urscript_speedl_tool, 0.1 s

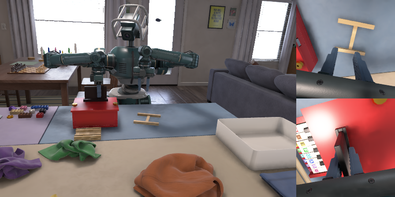R -257 365 1202, 0 100 1, 20 1 -98, 16. L -12 326 1222, 0 100 -1, 98 0 -18, 33. Base. Camera 507, 1 30 95, 100 -4 0

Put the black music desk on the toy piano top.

speedl(in_tool([0.001, -0.001, -0.165, 0.00, 0.00, 0.00]), a=5) # right
rq_move(219) # right
speedl(in_tool([0.000, 0.000, 0.000, 0.00, 0.00, 0.00]), a=5) # left
rq_move(178) # left
set_base([0.000, 0.000, 0.00])
